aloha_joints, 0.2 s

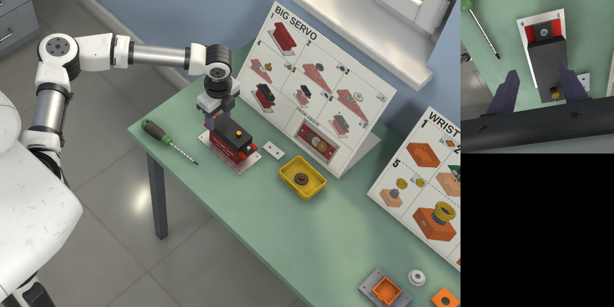R joints -47 96 95 96 83 82 -136, 776 -20 126, 1 -4 -100, 100 -6 2, 52. Torso joints 584. Camera 7 -647 1494, 43 33 -84, 66 -75 5
[-0.817, 1.679, 1.656, 1.681, 1.455, 1.432, -2.368, 0.47, 0.584]

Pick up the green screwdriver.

[-0.974, 1.660, 1.628, 1.758, 1.422, 1.408, -2.304, 0.39, 0.584]
